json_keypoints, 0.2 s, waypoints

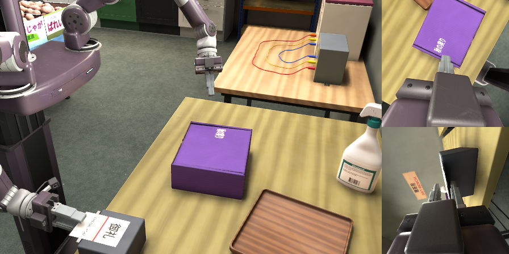R 368 -388 955, 99 2 -11, -11 -1 -99, 27. L 556 190 1092, 27 -52 -81, -93 -36 -8, 0. Base. Camera 833 -945 1659, -25 82 -52, 95 30 2
{"right": {"points": [248.8, -390.5, 968.8, 370.7, -387.5, 978.8, 365.4, -388.0, 931.9]}, "left": {"points": [523.4, 252.1, 1189.3, 546.7, 185.9, 1091.4, 565.3, 193.1, 1093.1]}, "base": [0.0, 0.0, 0.000]}

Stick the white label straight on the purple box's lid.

{"right": {"points": [248.6, -390.3, 968.8, 369.3, -387.3, 968.3, 366.4, -387.6, 942.3]}, "left": {"points": [523.5, 252.2, 1189.2, 546.8, 186.0, 1091.3, 565.4, 193.1, 1093.0]}, "base": [0.2, -0.2, 0.000]}
